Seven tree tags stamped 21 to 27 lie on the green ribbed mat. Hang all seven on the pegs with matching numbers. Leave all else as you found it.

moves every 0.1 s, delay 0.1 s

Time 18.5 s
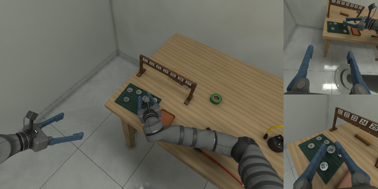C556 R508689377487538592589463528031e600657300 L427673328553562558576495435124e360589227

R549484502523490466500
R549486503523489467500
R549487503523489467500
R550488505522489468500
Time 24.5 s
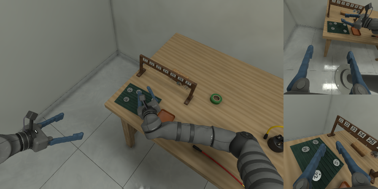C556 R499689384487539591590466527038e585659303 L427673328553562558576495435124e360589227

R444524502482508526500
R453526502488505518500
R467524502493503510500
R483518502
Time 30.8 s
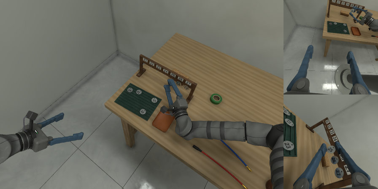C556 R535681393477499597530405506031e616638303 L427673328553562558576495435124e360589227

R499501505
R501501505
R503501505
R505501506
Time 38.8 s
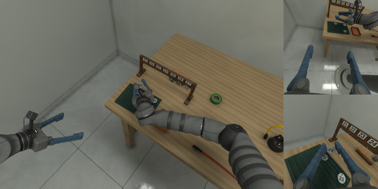C556 R500687397488531594581448527031e586651308 L427673328553562558576495435124e360589227

R539485492522489467500e539481500
R540486493522489468500e539478500
R541488494522490468500
R544490498520491471500
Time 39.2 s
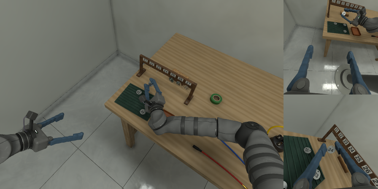C556 R514682395484511598552417518031e599644308 L427673328553562558576495435124e360589227

R544491501517492476500
R537494505511495484500
R527497508506497491500
R515498507
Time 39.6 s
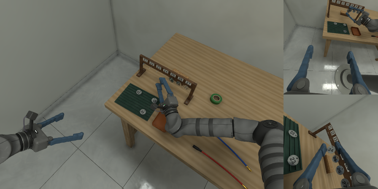C556 R526680396478500597531405507031e609639307 L427673328553562558576495435124e360589227

hold
hold
hold
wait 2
R500500500
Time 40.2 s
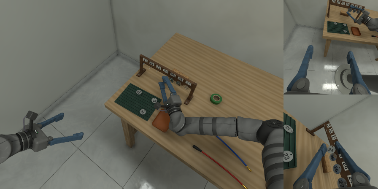C556 R528680397477499597530405506031e610638307 L427673328553562558576495435124e360589227

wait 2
R498500503
R496501505
R494501508
R494501508
R496501508
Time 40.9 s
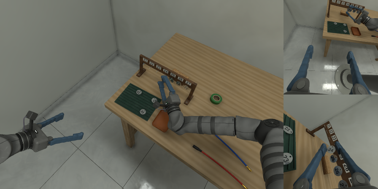C556 R527680399478499597530405506031e608638307 L427673328553562558576495435124e360589227

R498501507
R501501506
R503501506
R505501506
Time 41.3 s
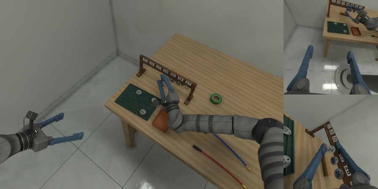C556 R526680401478499597530405506031e607638308 L427673328553562558576495435124e360589227

R505501507
R505502507
R505502506
R503501504
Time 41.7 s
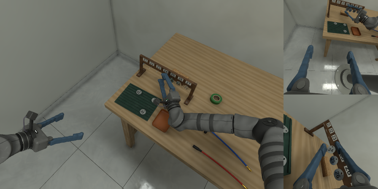C556 R528681403477499597530405506031e607638308 L427673328553562558576495435124e360589227

hold
R501500501
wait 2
R500500500500500500508
hold
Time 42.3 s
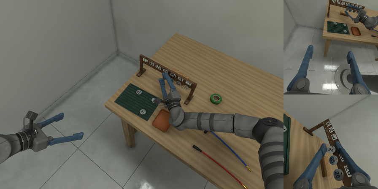C556 R529681404477499597530405506031e607637308 L427673328553562558576495435124e360589227

hold
hold
hold
hold
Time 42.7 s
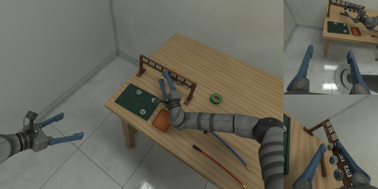C556 R529681404478499597530405506039e607637308 L427673328553562558576495435124e360589227

R500501500500500500515
hold
hold
hold
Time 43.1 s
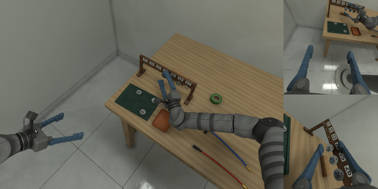C556 R529681404478499597530405506054e607638308 L427673328553562558576495435124e360589227

R499500499
R498500498
R496501495
R494501492
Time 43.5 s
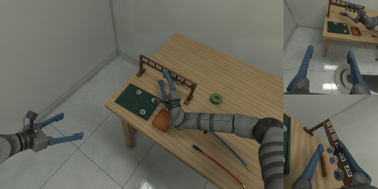C556 R528681403478499597530405506054e607638308 L427673328553562558576495435124e360589227

R491501487498500502497
R488502482496501506500e499504499
R487503480490504514495
R487505480482508524500
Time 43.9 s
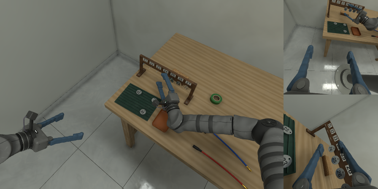C556 R525682399478501598534406509054e606639308 L427673328553562558576495435124e360589227

R489507482476512530495
R491508484474515533500
R493510485475518532497
R494510486476521530500
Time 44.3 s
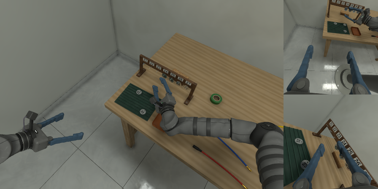C556 R522684393488521597564427524044e605645305 L427673328553562558576495435124e360589227

R495511487479525527500
R495511487482528525500e463531495
R496513488487531523495
R498513489491534522500
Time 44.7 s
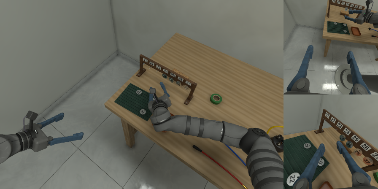C556 R520687389504542591589457516039e595655304 L427673328553562558576495435124e360589227

R498515490495537521500
R499515491499540521500
R500517491503540520500
R500518492506537519500
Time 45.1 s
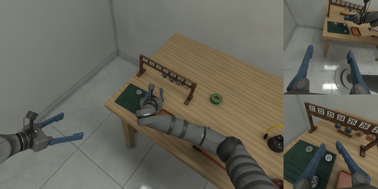C556 R519692386528552581596481479039e574667298 L427673328553562558576495435124e360589227

R501519494507530515500
R500519496506520510500
R500516497504511505500
hold
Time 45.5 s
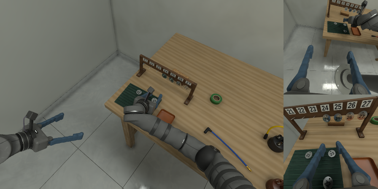C556 R520698384544553572586498449039e561671294 L427673328553562558576495435124e360589227

hold
hold
hold
hold
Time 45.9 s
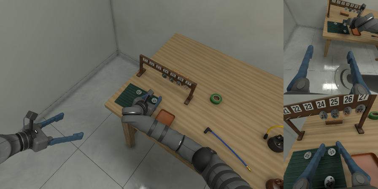C556 R519700383545553572585500447039e561671293 L427673328553562558576495435124e360589227

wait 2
R499506500
R499512500
R499515500
R499515500500500501496
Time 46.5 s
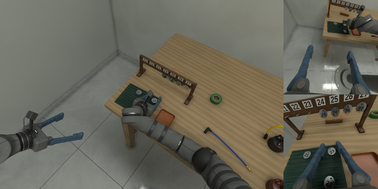C556 R519703383545553572585500447039e561672293 L427673328553562558576495435124e360589227

R500514500
R500513500500500501493
hold
R500508499499500500490
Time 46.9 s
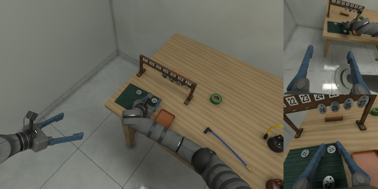C556 R519705383545552572585500447034e561672293 L427672328553562558576495435124e360589227

R499508500499500501497
R499508500499500501497
R499508500499500501500
hold
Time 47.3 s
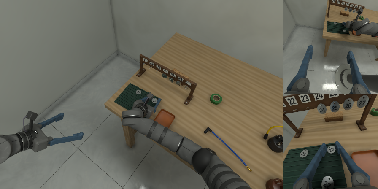C556 R519705383545552572585500447031e561672293 L427672328553562558576495435124e360589227

R499509500
hold
R499507499
R499504499
R499497499e502498503
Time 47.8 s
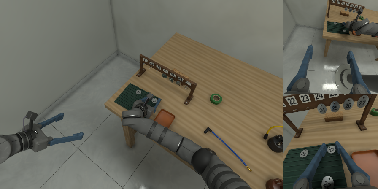C556 R519706384546552572585500447031e561672293 L427672328553562558576495435124e360589227

R499489500499499500500
R499480500500497497500
R500473502501494492500
R500472505503488484500
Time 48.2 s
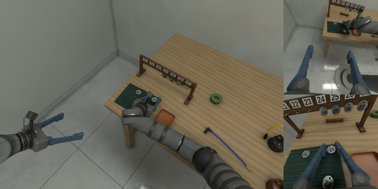C556 R519701383545551573586498449031e562671294 L427673328553562558576495435124e360589227

R499471507505482476500
R498474508507478470500
R498477509507477468500
R498478510507476468500
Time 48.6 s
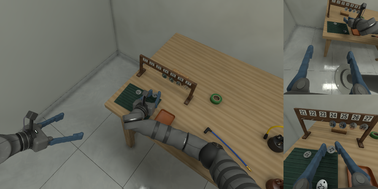C556 R518692386540533586591473468031e570667298 L427673328553562558576495435124e360589227

R497479512507476468500
R498481513507476468500
R497482514507476468500e534460524
R498483515506476468500
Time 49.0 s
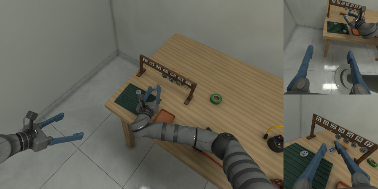C556 R517685390523513596581443489031e581657305 L427673328553562558576495435124e360589227

R499484515506476468500
R499486516506476468500
R500487517506476468500
R502489520506477470500
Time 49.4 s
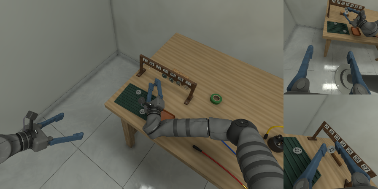C556 R517680395498502600556417502031e590642312 L427673328553562558576495435124e360589227

R505491522505479473500
R507494521503485480500
R509495518502490487500
R507498512
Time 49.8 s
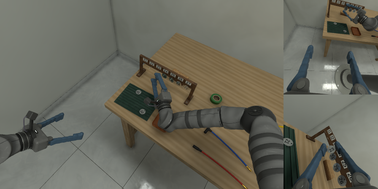C556 R519677402479499598532406506031e595628316 L427673328553562558576495435124e360589227

hold
hold
hold
hold
hold
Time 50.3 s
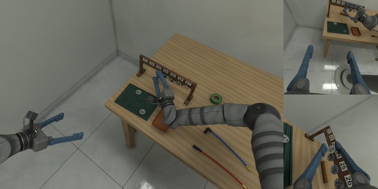C556 R520677404477499597530405506031e596626316 L427673328553562558576495435124e360589227

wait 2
R498500502
R495500505
R494501507
R494501508
R497502507e492498503
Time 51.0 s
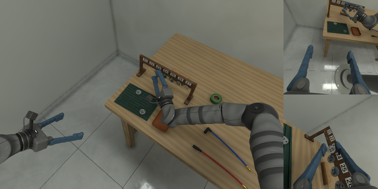C556 R518677406478499597530405506031e594627316 L427673328553562558576495435124e360589227

R499501507
R502501506
R503501505
R504502506
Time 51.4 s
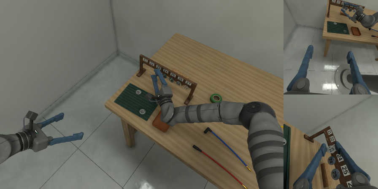C556 R518678408477499597530405506031e592626317 L427673328553562558576495435124e360589227

R505502507
R505502507
R505502506
hold
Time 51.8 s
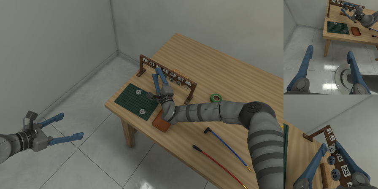C556 R520678410477499597530405506031e592626317 L427673328553562558576495435124e360589227

hold
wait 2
R500500500500500500508
hold
hold
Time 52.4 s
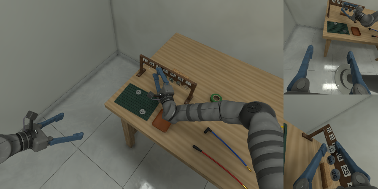C556 R520678410477499597530405506034e592626317 L427673328553562558576495435124e360589227

hold
R500500500500500500515
hold
hold
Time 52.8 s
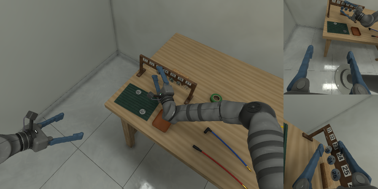C556 R520679410477500597530405507054e592626317 L427673328553562558576495435124e360589227

hold
R500500500
R499500499
R497501496
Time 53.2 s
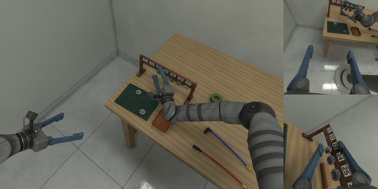C556 R520678410478499597530405506054e592626317 L427673328553562558576495435124e360589227

R494501492
R490502485499500501497
R486502478498501503500
R483505471493503510495
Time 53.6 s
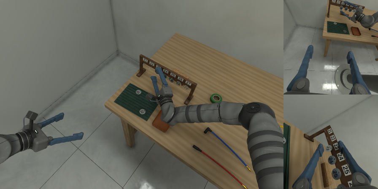C556 R518679406478500597531405507052e592627316 L427673328553562558576495435124e360589227

R483506467486506519500
R484507467480509527500e505514495
R487508469476512530500
R488508472476514530496
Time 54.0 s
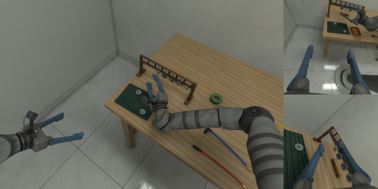C556 R512681395485514598555419521049e594632315 L427673328553562558576495435124e360589227

R489509473476517529500
R490510474478520527497
R491510474481523525500
R492511474484526523500
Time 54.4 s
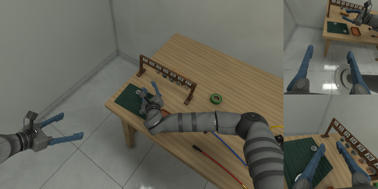C556 R509684387497536593582447523042e591640312 L427673328553562558576495435124e360589227

R492511474487529521500
R492511474491532520496e452545482
R493512474494534519500
R494513474498536519500
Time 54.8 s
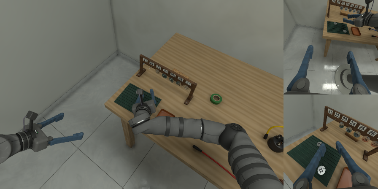C556 R506688378517550585596471498038e577655307 L427673328553562558576495435124e360589227

R494514474502538519500
R493518473504536518500
R492523472506533516500
R493525476506525513500
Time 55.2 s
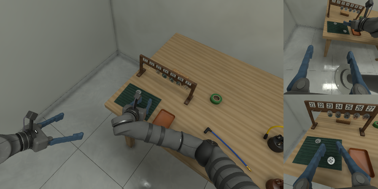C556 R504693370538555574591492459038e558669295 L427673328553562558576495435124e360589227

R495523483505515508500
R498517491
R499510496501502501500
hold
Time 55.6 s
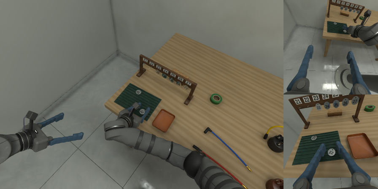C556 R503700365544554571585500447038e552673290 L427673328553562558576495435124e360589227

hold
hold
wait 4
R499506501
R499511502
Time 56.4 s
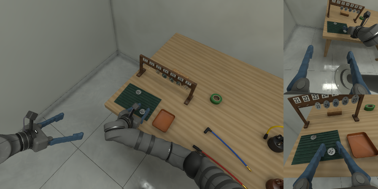C556 R503700365544555571585500447038e552673290 L427673328553562558576495435124e360589227

R499514501
R499514501500501500497
R499513500
R499513500500500500494
